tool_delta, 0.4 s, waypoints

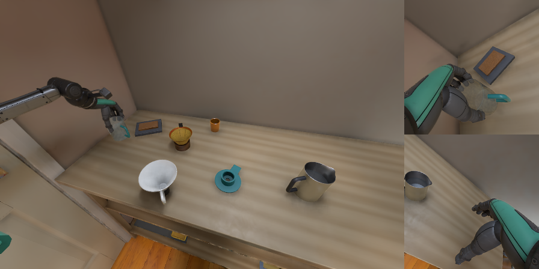R 498 246 91, 0 100 0, 26 0 96, 96, tips 15 -12 123, 21 106 124, 4 106 125, -13 107 122, -28 104 102. L -381 354 517, 1 100 -2, -6 -1 -100, 65, tips 15 -3 125, 21 -82 125, 4 -84 125, -13 -78 122, -28 -84 109. Base. Head 15 33. Camera 478, -2 64 77, 100 4 0

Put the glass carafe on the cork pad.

R499500500 L549413497501499475486t501482500i499517498m500503499r500500500 B500500500
